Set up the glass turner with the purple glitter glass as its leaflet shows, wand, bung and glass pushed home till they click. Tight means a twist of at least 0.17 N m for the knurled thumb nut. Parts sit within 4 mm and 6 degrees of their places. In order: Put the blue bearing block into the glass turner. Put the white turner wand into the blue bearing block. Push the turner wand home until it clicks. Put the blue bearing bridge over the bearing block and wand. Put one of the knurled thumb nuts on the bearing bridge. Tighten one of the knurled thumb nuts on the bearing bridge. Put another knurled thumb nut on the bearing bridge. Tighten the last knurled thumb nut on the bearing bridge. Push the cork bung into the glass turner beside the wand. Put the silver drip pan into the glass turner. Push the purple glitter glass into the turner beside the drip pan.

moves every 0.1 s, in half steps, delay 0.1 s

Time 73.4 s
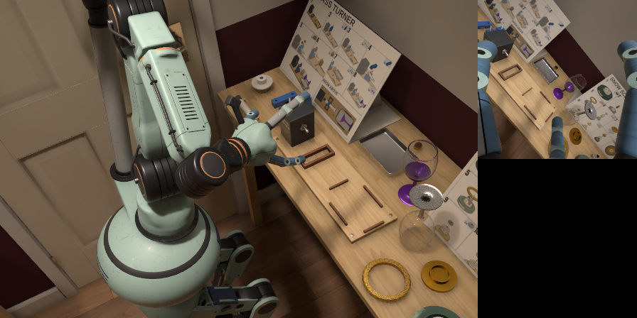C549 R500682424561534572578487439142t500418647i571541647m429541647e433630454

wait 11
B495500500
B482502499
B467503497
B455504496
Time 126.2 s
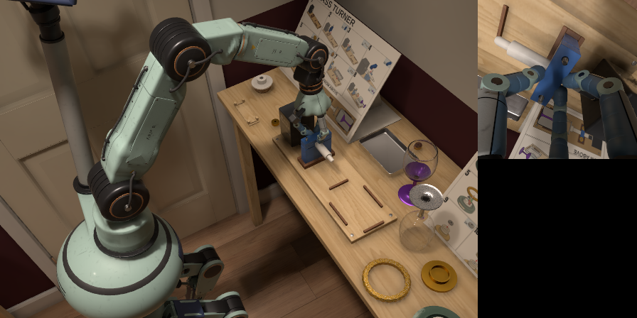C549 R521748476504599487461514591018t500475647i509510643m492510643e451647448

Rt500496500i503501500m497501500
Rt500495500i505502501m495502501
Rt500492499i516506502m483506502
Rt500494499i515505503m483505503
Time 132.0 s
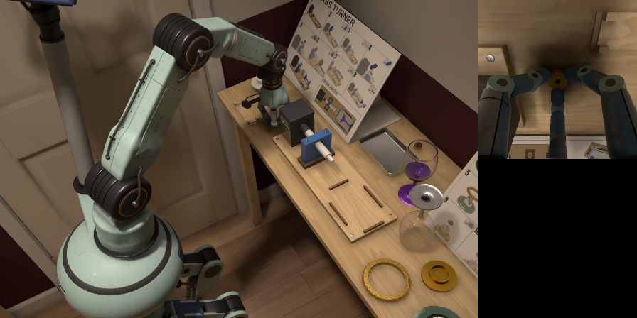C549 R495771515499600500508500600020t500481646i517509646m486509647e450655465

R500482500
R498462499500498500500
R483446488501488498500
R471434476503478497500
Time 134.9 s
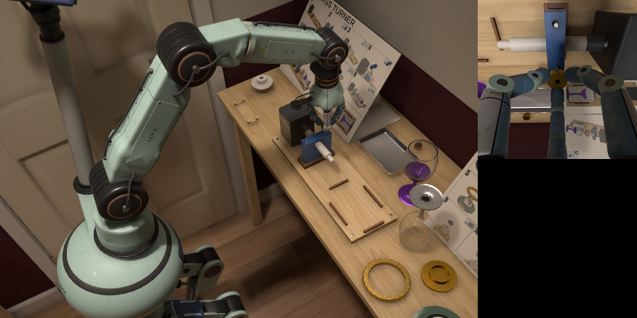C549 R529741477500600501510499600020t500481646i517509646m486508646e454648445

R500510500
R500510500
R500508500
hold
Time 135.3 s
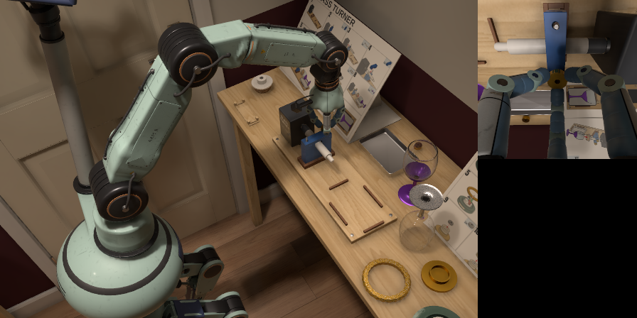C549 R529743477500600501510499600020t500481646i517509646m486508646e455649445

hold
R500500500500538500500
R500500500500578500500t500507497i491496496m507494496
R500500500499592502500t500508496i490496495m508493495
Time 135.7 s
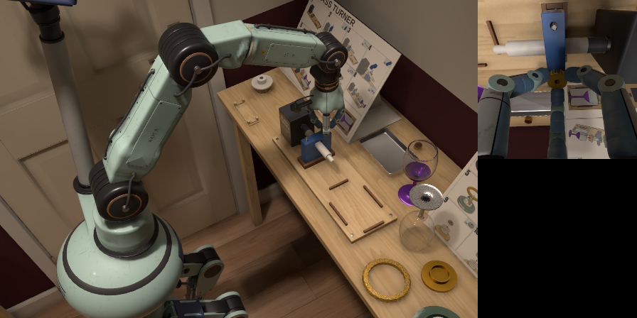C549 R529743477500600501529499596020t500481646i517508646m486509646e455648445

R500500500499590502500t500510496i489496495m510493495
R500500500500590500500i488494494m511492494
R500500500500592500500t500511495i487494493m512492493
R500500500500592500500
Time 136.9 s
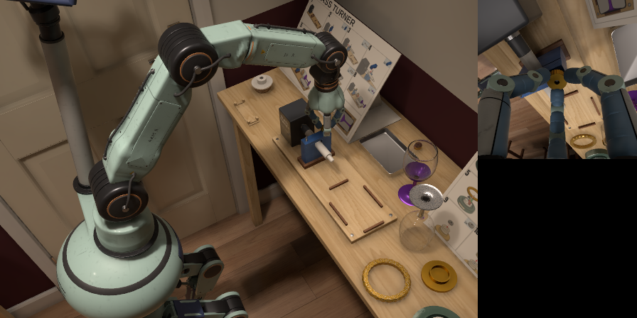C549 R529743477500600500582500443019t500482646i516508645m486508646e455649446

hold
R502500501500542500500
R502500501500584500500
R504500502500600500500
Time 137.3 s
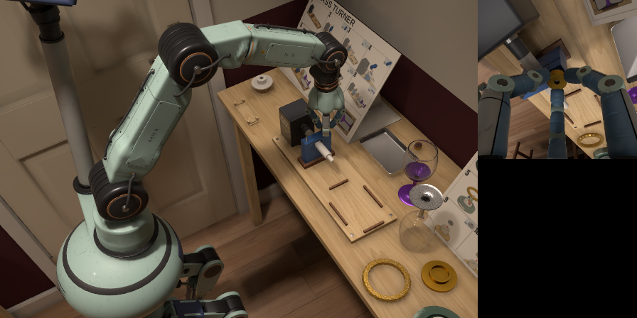C549 R528743477500600500561500421019t500482646i516508645m486508646e455649445

R504500502500602500500
R502500501500602500500
R502500501500600500500
R504500502499600502500
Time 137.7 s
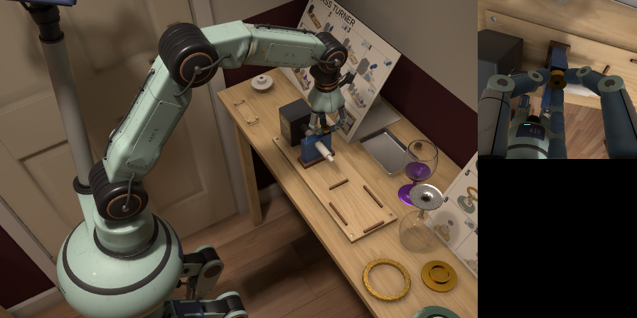C549 R528743477500600501489501401019t500482646i515509645m485508646e455649445

R504500502499602502500
R502500501500600500500
R502500501500594500500
R503500499500560500500m513490493
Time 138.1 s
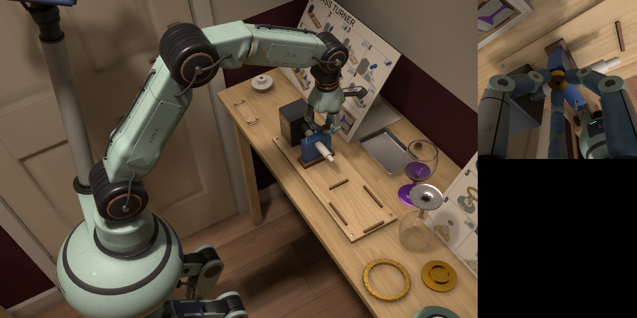C549 R528743477499600501430500428019t500483646i515510645m485509646e455649445

hold
hold
R502498501500500500500
hold
hold
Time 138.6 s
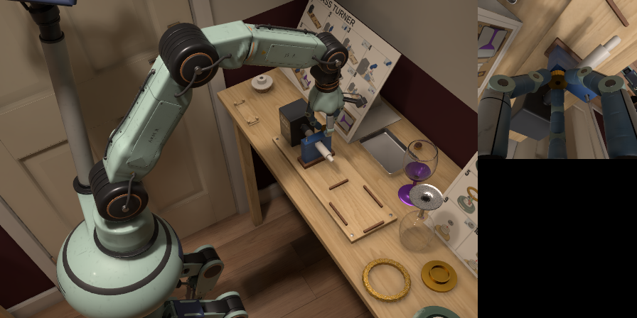C549 R529743477499600501419500442019t500483646i515510646m485509647e455649445

Rt500507497i491494496m510492495
R502500501500492500500t500502499i497498499m503497499
R503500499500452500500t500499500i501500500m499501500
R503500499501410498500t500497500i503501500m497501500
R500502500501392498500t500497500i503501500m498502500
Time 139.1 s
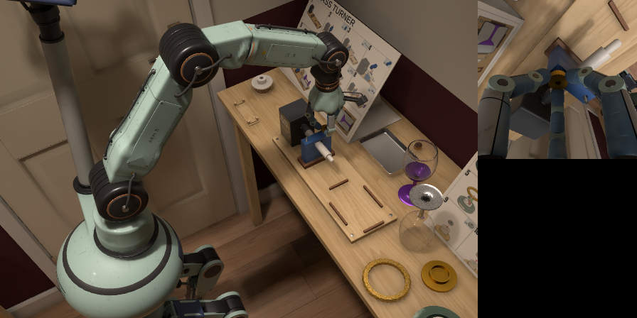C549 R529743477499600501435500424022t500482646i516511646m483510647e455649445

R500502500501390498500m499501499
R500500500501390498500i500500499
R500500500500388500500
R500500500500390500500
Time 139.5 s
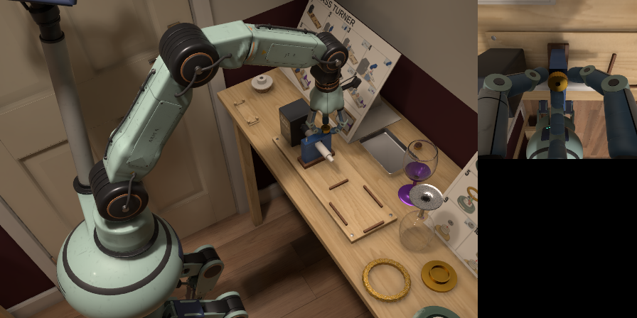C549 R529743477500600501512501401027t500479646i518511646m481511647e455649446

R500500500501390498500t500499500i501500501m498501500
R498500499501390498500
R500500500500390500500t500499500i502500501m499501500
R500500500500392500500t500499500
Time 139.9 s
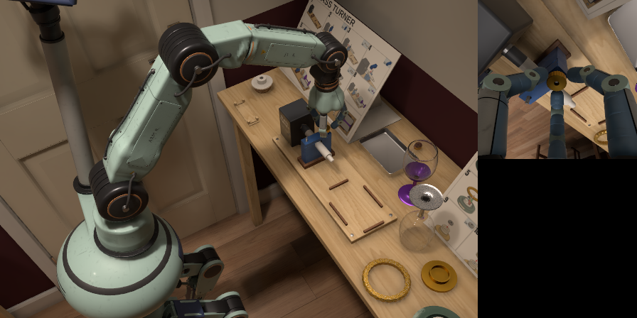C549 R529743477500600500582500442029t500478646i519511646m480511647e455649446

R500502500502390501500t500499501
R500500500503392499500t500499501
R501500498501388498500
R501500498501388498500
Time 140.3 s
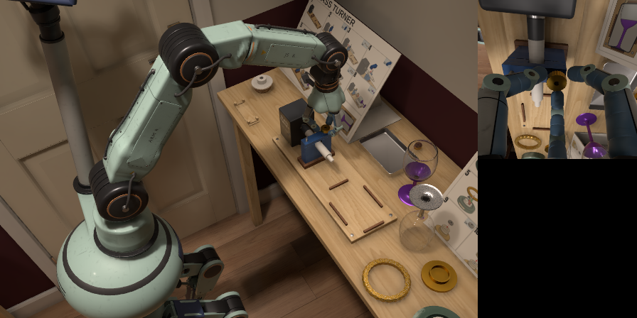C549 R529743477500600501595499531030t500477647i520511646m480512647e455649445

R500500500500390500500
R500500500500390500500
R500500500500390500500
R500500500501390498500
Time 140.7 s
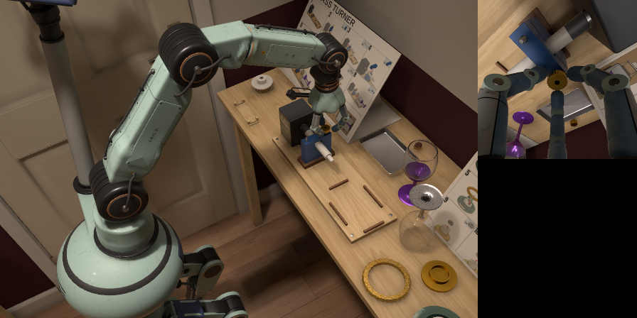C549 R529743477500600501540499592030t500477647i520511646m480512647e455649445

R500500500501392498500
R500500500501390498500
R500502500500390500500
R500502500500390500500
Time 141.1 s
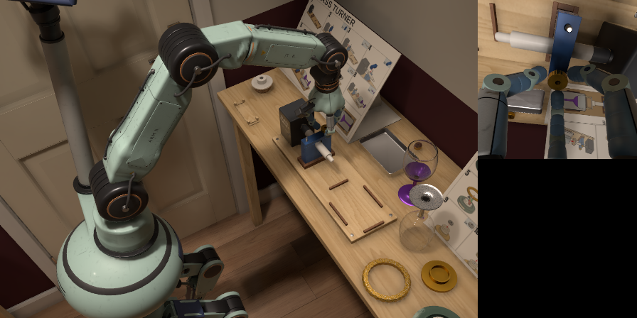C549 R529743477500600502470498595030t500477647i520511646m480512647e455649445

R500500500501390498500
R500500500501390498500
R500500500501390498500t500505500i496498500m504498500
R500500500500392500500
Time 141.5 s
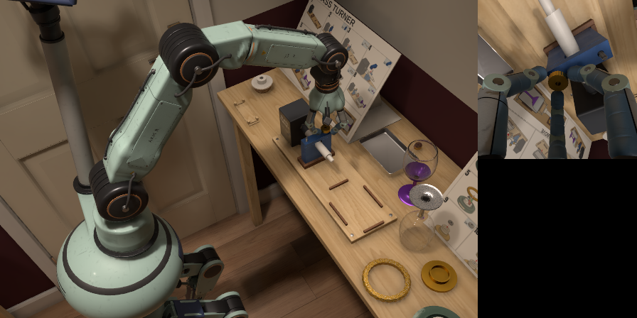C549 R529744477500600501409499541030t500477647i520511646m480512647e455649445

R500500500500398500500t500506500i496498500m504498500
R500500500501436498500t500506500i496498500m504497500
R500500500500478500500t500501500i499499500m501499500
Rt500504497i495496497m506497497
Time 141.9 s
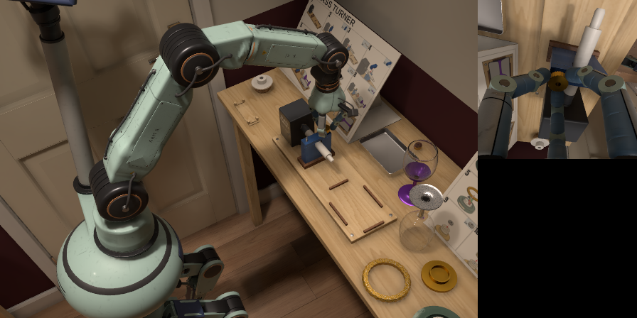C549 R529743477499600501401499483022t500483648i516510647m483509647e455649445

R500502500t500508495i490493494m512495494
Rt500511494i486491492m515493492
Ri487492493
R500500500500524500500
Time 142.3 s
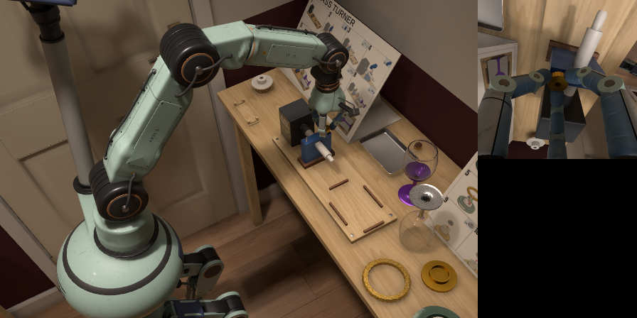C549 R529744477499600501401499483019t500484646i515509646m484509646e455649446

R500500500500564500500t500510496
R500498500500592500500
R500498500500602500500
R500500500500602500500
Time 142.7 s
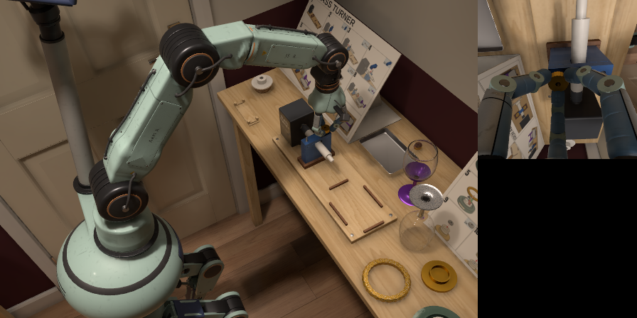C549 R529744477500600501409499542019t500484646i516509646m485510646e455649445

R500500500499604502500
R500500500499602502500
R500500500499602502500m512492493
R500500500500604500500
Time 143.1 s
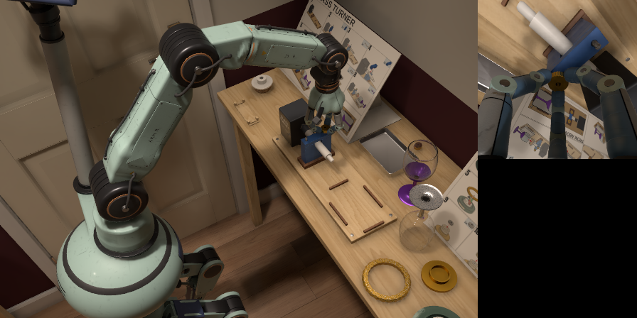C549 R529744477500600501465499594019t500484646i516509646m485510646e455649445

R500500500500604500500
R500498500499604502500
R502500501499602502500
R502500501499604502500
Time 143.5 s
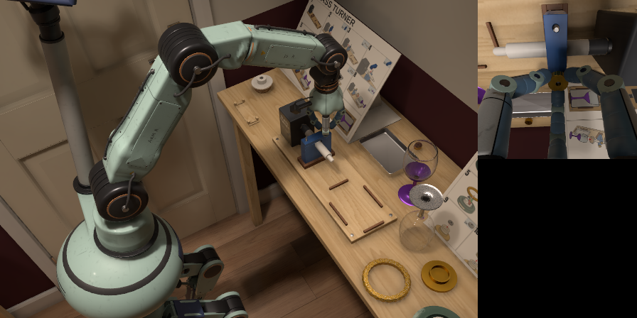C549 R529744477500600501541499591019t500483646i516508646m485509646e455649445

R500500500500604500500i485494493m511492494
R502500501500602500500
R502498501500604500500
R502500501499602502500
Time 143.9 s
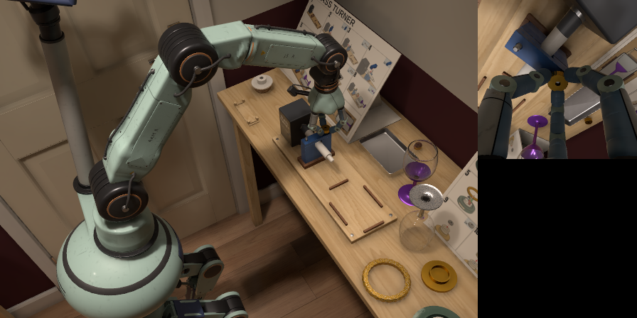C549 R528744477500600501590500545019t500483647i516508646m485509646e455649445

R502500501499602502500
R502500501500602500500
R502500501500602500500
R502500501500602500500
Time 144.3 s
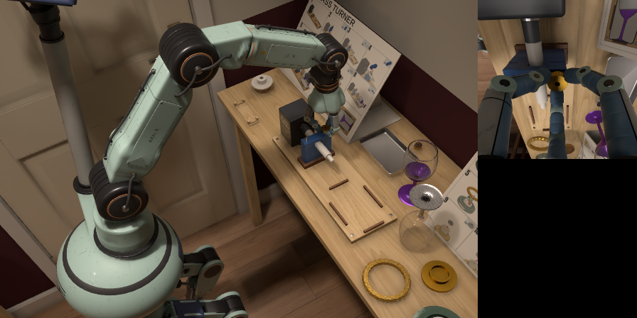C549 R529744477500600501595500469019t500483647i515509646m484508646e455649445

R502500501497604501500
R500500500497604501500
R500500500500604500500
R500500500500602500500
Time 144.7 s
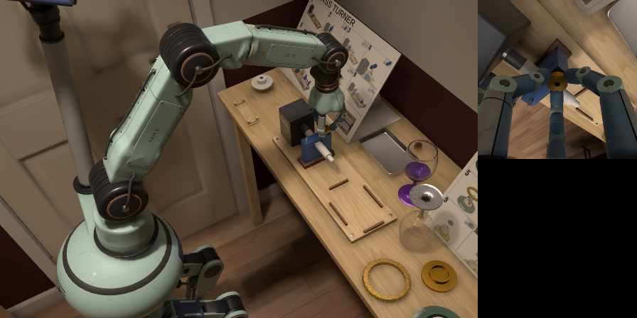C549 R529744477500600501537501407019t500483647i515509646m484508646e455649446

R501500498500604500500
R500500500499602502500
R500500500499602502500
R500500500497602501500
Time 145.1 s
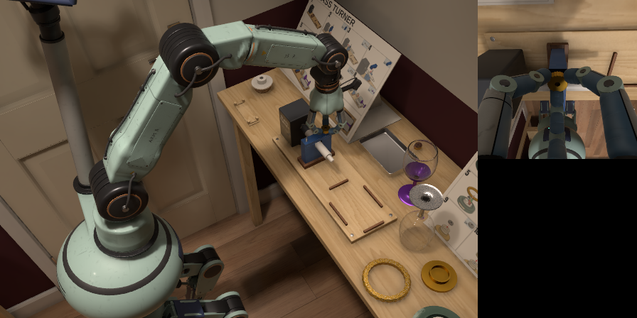C549 R529744477499600501461501408019t500483647i515509646m484509646e455649445

R500500500498602499500
R500500500500582500500
R500498500500538500500
hold
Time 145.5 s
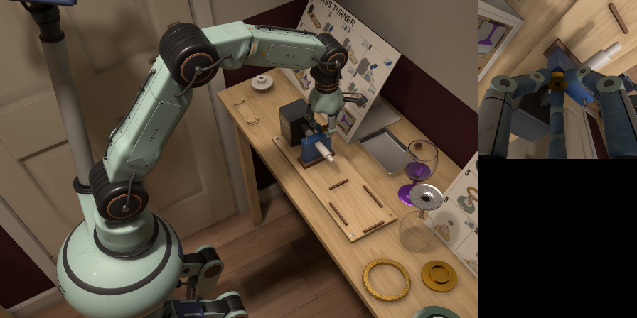C549 R529744477500600501418500443019t500483647i515509646m484509646e455649445

hold
R500500500t500508496i491495495m510495495
R500500500500492500500t500503499i497498499m503498499
R500500500500454500500t500499500i501500500m499500500
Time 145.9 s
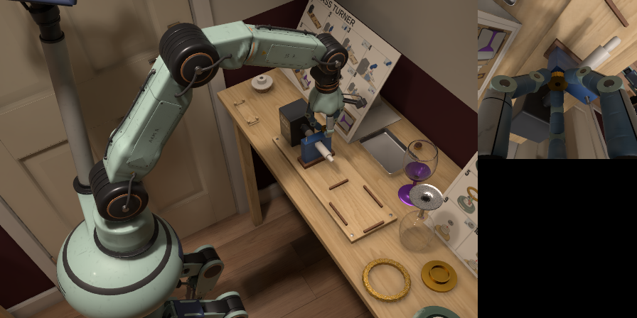C549 R529744477500600501422500437020t500483647i516510646m483509646e455649445

R500500500500412500500t500497500i502501500m497501500
R500500500500394500500t500495500i504502500m497503500
R500500500502388501500
R500500500503388499500t500497500i502501500
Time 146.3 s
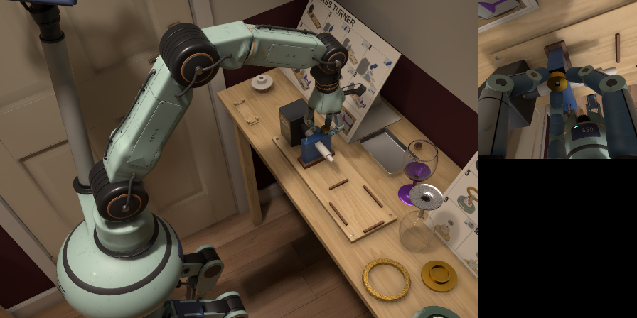C549 R529744477499600501491501400029t500478647i519512646m480511647e455649446

R500500500501390498500
R500500500501390498500i501500500
R500500500500390500500
R500500500500390500500
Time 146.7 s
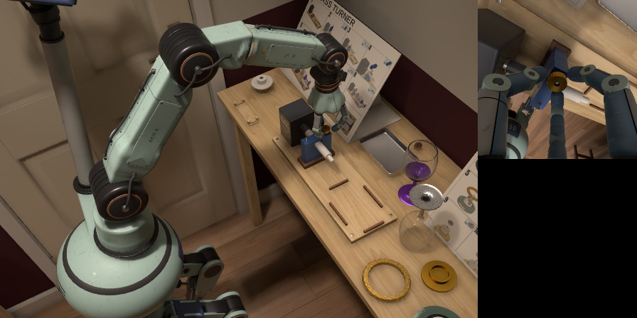C549 R529744477500600500559500419030t500477647i520512646m480512647e455649446

R500500500501388498500
R500500500503392499500
R500500500500390500500
R500500500500390500500
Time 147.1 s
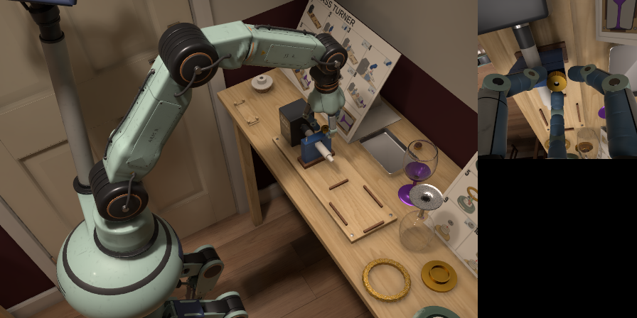C549 R529744477500600501600500500030t500477647i520512647m480512647e455649445

R500500500500390500500
R500500500501390498500
R500500500501390498500
R500500500500392500500
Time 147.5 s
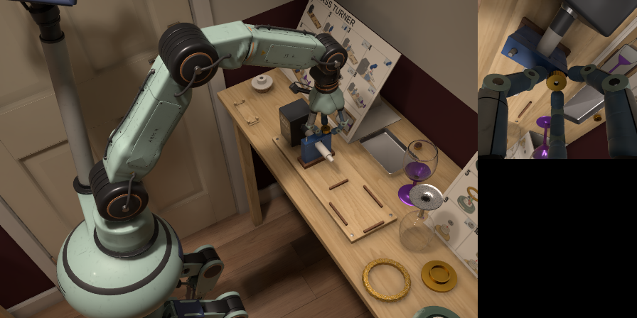C549 R529744477500600501567499574030t500477647i520512647m480512647e455649445

R500500500500392500500
R500500500500390500500
R500500500500390500500
R500500500501390498500
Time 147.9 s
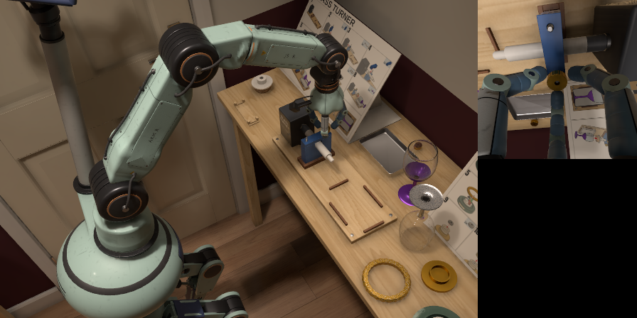C549 R529744477500600501490499600030t500477647i520512647m480512647e455649445

R500500500503388499500
R500500500500390500500
R500500500500390500500
R500500500501390498500
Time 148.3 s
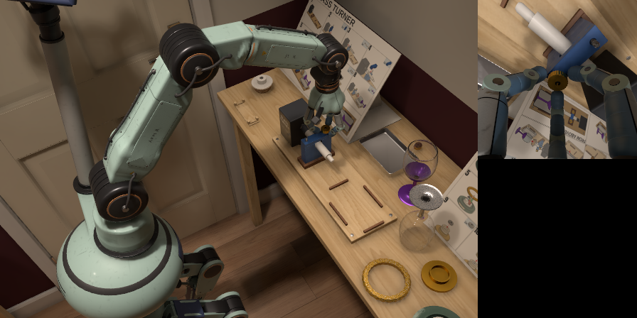C549 R529744477499600501420499560030t500477647i520512647m480512647e455649445

R501500498501388498500t500505500i496498500m504498500
R500500500501388498500
R500500500501396498500t500505500i496498500m504497500
R500500500500436500500t500505500i496497500m505497500
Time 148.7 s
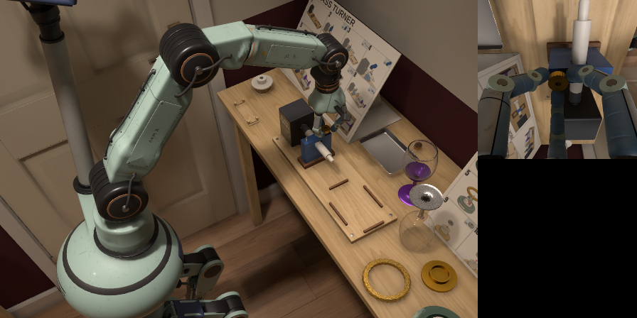C549 R529744477500600501400500492023t500481647i517511647m483510647e455649445

R500500500500478500500t500502499i498498499m503499499
Rt500506497i493495496m508497496
Rt500509495i488492493m513494493
R500500500500508500500t500511495i487492493m514493492
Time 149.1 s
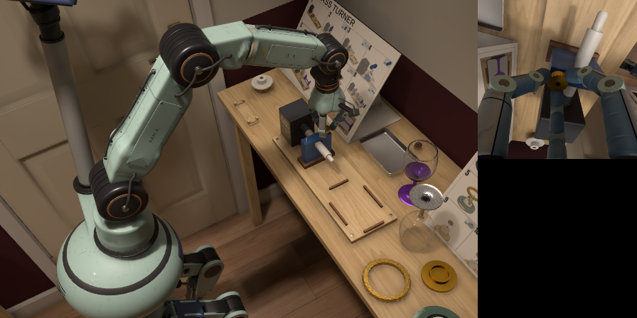C549 R529744477499600501402500482020t500483646i516510646m484509646e455649445

R500500500500544500500t500508496i489493494m512495494
R500498500499582502500t500506497i491495496m509496496
R500498500499598502500t500507497i490495495m509495495
R500500500500604500500t500508496i488495494m510494494
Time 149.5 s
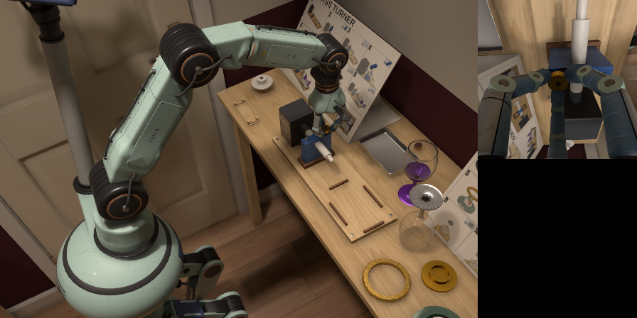C549 R529744477499600501406499533020t500483646i516509646m485509646e455649445

R500500500500602500500t500509496i487494494m512493494
R500498500499604502500t500510495i486493493m512492493
R500498500499602502500
R500500500499604502500
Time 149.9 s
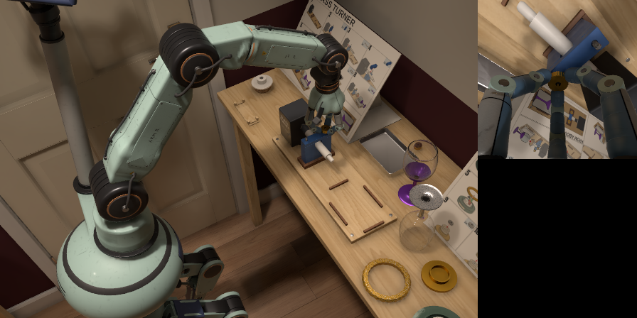C549 R529744477500600501465499594019t500483646i516509646m485509646e455649445

R500498500500604500500t500509496
R500498500500604500500
R500498500499604502500
R500498500499602502500
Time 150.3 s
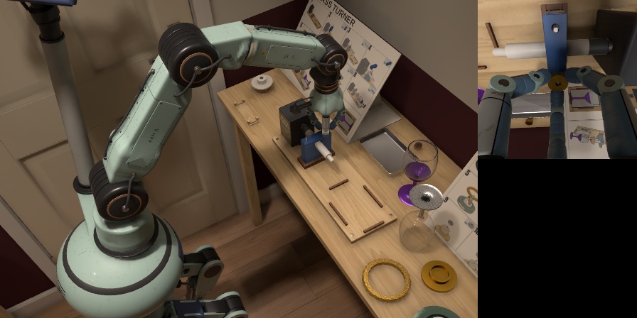C549 R529744477500600501541499591019t500483646i516509646m485509646e455649445

R502500501499604502500
R502498501500604500500
R502498501500602500500
R500498500499602502500t500511495i486494493m512494494
